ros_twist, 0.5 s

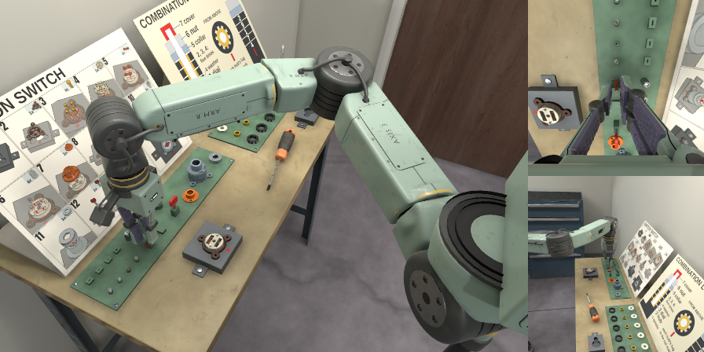R 726 24 865, -1 0 -100, 100 0 -1, 12. Base. Camera 359 332 1457, 28 -65 -71, -90 -43 4

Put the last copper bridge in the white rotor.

twist: {linear: {x: 0.001, y: 0.000, z: -0.009}, angular: {x: 0.00, y: 0.00, z: 0.00}}
gripper: {position: 0.012}
cmd_vel: {linear: {x: 0.000, y: 0.000}, angular: {z: 0.000}}
